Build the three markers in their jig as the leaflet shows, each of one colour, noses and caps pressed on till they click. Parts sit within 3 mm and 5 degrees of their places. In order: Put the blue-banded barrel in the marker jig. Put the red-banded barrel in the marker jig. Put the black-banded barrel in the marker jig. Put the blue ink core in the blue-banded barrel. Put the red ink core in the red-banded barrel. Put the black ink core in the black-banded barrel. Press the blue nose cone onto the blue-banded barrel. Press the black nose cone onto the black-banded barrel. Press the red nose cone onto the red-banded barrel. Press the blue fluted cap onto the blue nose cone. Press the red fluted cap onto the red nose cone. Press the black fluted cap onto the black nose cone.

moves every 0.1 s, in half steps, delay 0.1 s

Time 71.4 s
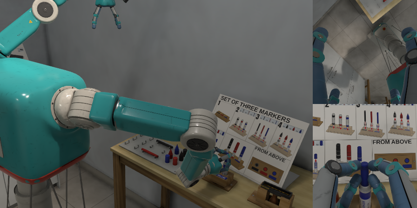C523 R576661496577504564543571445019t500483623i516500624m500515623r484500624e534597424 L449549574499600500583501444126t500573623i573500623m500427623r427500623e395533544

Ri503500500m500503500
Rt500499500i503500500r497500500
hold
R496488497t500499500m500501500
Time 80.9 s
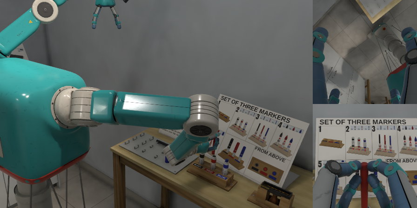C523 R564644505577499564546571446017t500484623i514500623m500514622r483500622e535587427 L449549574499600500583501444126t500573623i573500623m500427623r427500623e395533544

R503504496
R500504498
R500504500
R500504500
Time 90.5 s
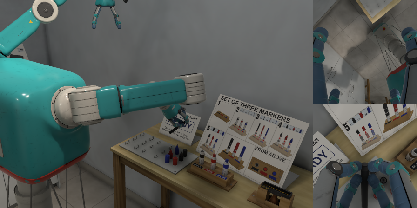C523 R536644538567569528463564433016t500485623i515500622m500514623r485500623e531581464 L449549574499600500583501444126t500573623i573500623m500427623r427500623e395533544

R522480461507470450500
R522484461508472449500
R524488460510474449500
R527494456512474449500
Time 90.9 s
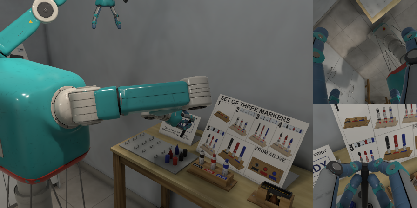C523 R542640530579538548504574433016t500485623i515500622m500514623r485500623e533581455 L449549574499600500583501444126t500573623i573500623m500427623r427500623e395533544

R529498453514476450500
R528504450512480456500
R527508452510486467500
R524510458506492481500
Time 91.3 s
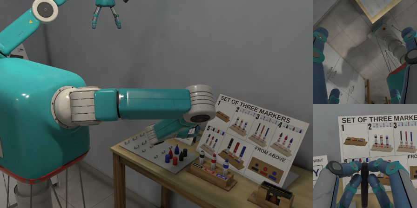C523 R548640520578506562540572443016t500485623i515500622m500514623r485500623e535586445 L449549574499600500583501444126t500573623i573500623m500427623r427500623e395533544

R520510467
R512506478
hold
R500498498
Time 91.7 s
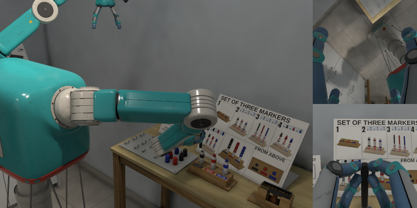C523 R552642514577501564545570445016t500485623i515500622m500514623r485500623e535587439 L449549574499600500583501444126t500573623i573500623m500427623r427500623e395533544

hold
hold
R503502496
R505504495
R507506495
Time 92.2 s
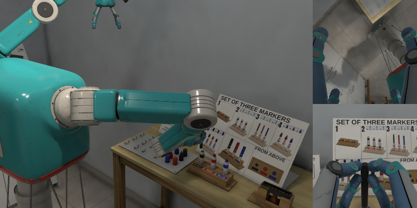C523 R553643514577501564545570445016t500485623i515500622m500514623r485500623e535587439 L449549574499600500583501444126t500573623i573500623m500427623r427500623e395533544

R507506495
R505506497
R503504496
R500504498
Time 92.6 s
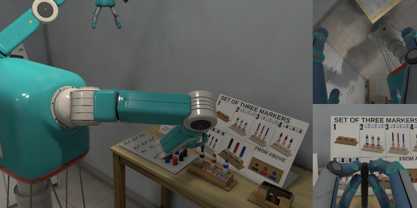C523 R554644514577501564545571445016t500485623i515500622m500514623r485500623e535588438 L449549574499600500583501444126t500573623i573500623m500427623r427500623e395533544

R500504498i496499498m499495498r506499497e500500508
R498504498
R498504500
hold
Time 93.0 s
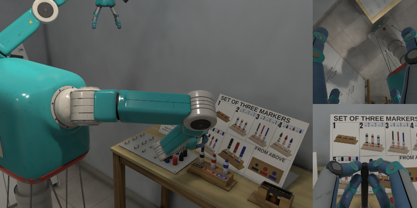C523 R554646514577501564545570445016t500485623i515500622m500515623r485500623e535589440 L449549574499600500583501444126t500573623i573500623m500427623r427500623e395533544

hold
hold
R500504498
R500512498
R498520500
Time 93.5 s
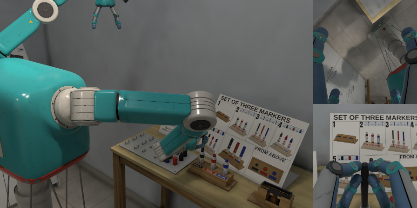C523 R554647514577501564545571445016t500485623i515500622m500515623r485500623e535590440 L449549574499600500583501444126t500573623i573500623m500427623r427500623e395533544

R498526500
R498532498
R498534498
R500532498
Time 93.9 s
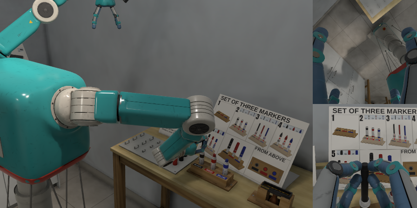C523 R554653514577501564545571445016t500485623i515500622m500515623r485500623e535594442 L449549574499600500583501444126t500573623i573500623m500427623r427500623e395533544

R500528500
R498524500
R498516500
R498506498
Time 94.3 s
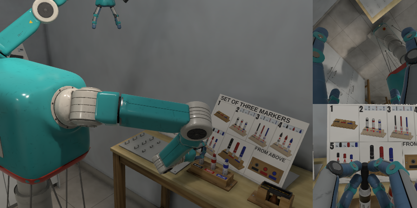C523 R554660514577501564545571445016t500485623i515500622m500515623r485500623e534600444 L449549574499600500583501444126t500573623i573500623m500427623r427500623e395533544

hold
hold
Rt500502499i498500499m500497499r503500499
R500498500500498500500t500501500i499500500m500499500r501500500
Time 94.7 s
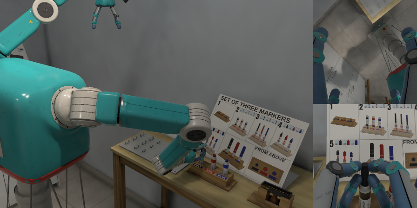C523 R554661514577501564545571445016t500485623i515500622m500515623r485500623e534601445 L449549574499600500583501444126t500573623i573500623m500427623r427500623e395533544

Rt500498500i502500500m500502500r498500500
Rt500497500i503500500m500503500r497500500
R498496498t500496500i504500500m500504500r496500500
Rt500494500i506500500m500507500r494500500
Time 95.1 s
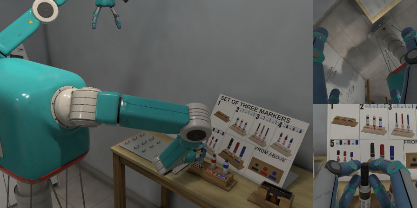C523 R554661514576501564545570445021t500483623i517500623m500517623r482500623e534601445 L449549574499600500583501444126t500573623i573500623m500427623r427500623e395533544

hold
Rm500504500
hold
hold
R496488497
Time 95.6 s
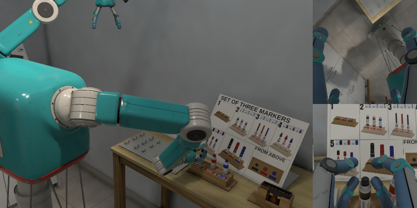C523 R554661514576501564545570445032t500477623i522500623m500523623r477500623e534600444 L449549574499600500583501444126t500573623i573500623m500427623r427500623e395533544

R493474497
R486462499500502502500
R473452505499504506500e504466501
R467454514495508517500
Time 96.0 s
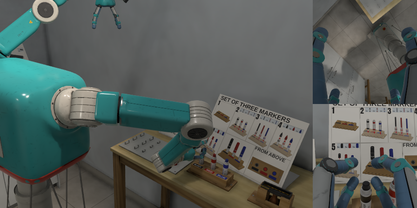C523 R553657513577501564544571445032t500477623i522500623m500523623r477500623e535597443 L449549574499600500583501444126t500573623i573500623m500427623r427500623e395533544

R472466521489516535500
R475480526487520546500
R477488526489522549500
R478492528491526549500
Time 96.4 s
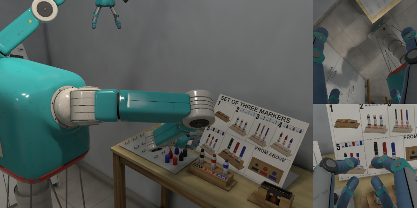C523 R546650518580524555521574437032t500477623i522500623m500523623r477500623e535589445 L449549574499600500583501444126t500573623i573500623m500427623r427500623e395532544

R480496531491526549500
R482498529491528549500
R484502530493528550500
R484504532493530548500
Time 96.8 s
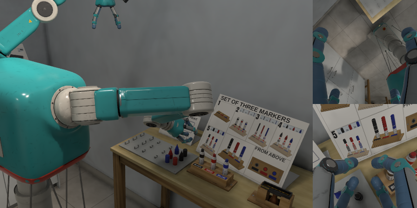C523 R542650524574556537481570431032t500477623i522500623m500523623r477500623e534583450 L449549574499600500583501444126t500573623i573500623m500427623r427500623e395532544

R486506532493532548500
R486508532495532546500
R486512532498534544500
R486514530498536542500
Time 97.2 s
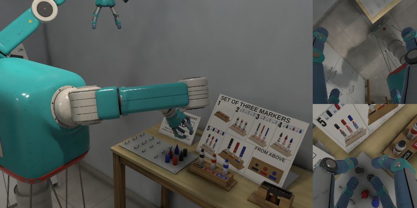C523 R538653531556581519443554438032t500477623i522500623m500523623r477500623e533582458 L449549574499600500583501444126t500573623i573500623m500427623r427500623e395532544

R488516530498536542500
R488520530498538540500
R488522530499538538500
R488526530501538537500
